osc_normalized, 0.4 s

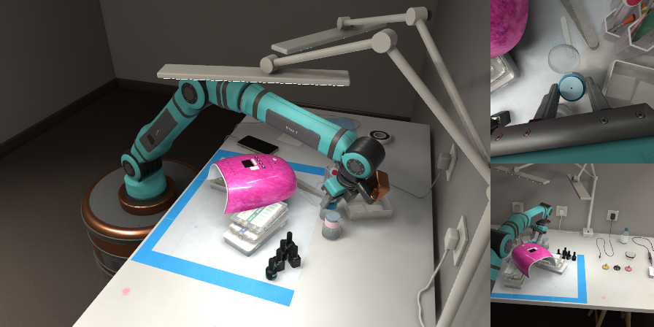R 814 436 815, -40 -5 -91, -12 99 0, 44. Camera 1534 -151 1551, -76 33 -55, 41 91 -2

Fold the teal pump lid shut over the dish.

[-0.003, 0.000, 0.024, 0.004, -0.013, 0.000, -0.04]
